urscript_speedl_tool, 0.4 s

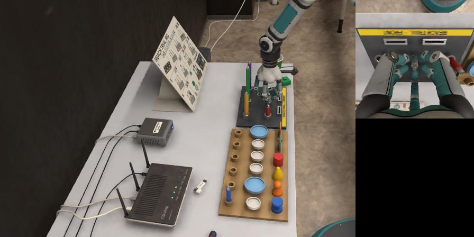R 281 1019 1443, 1 100 1, -91 1 -41, 30, tips 0 -23 146, 22 -7 146, 14 18 146, -14 19 147, -22 -7 147. Base. Camera 1087, -6 61 79, 99 10 0

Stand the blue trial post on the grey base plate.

speedl(in_tool([0.083, 0.043, -0.119, 0.00, 0.00, 0.00]), a=5)
rq_move(203)
set_thumb([0.000, -0.002, 0.001])
set_index([0.000, 0.000, 0.000])
set_middle([0.000, 0.000, 0.000])
set_ring([-0.002, 0.002, -0.001])
set_little([0.000, 0.000, 0.000])
set_base([0.000, 0.000, 0.000])
